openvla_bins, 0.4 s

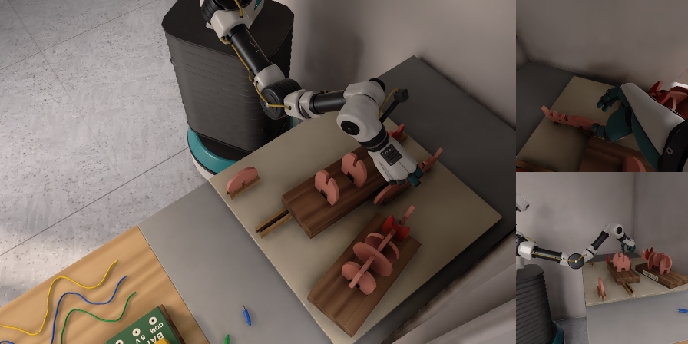R 366 -7 1012, 43 25 87, 52 72 -47, 32, tips 15 23 124, 23 70 126, 7 70 125, -10 40 66, -21 39 59. Base. Camera 1008, -3 -52 -85

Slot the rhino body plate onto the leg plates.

131 132 139 129 120 120 86 128 128 128 128 128 128 128 128 128 128 128 128 128 128 128 128 128 128
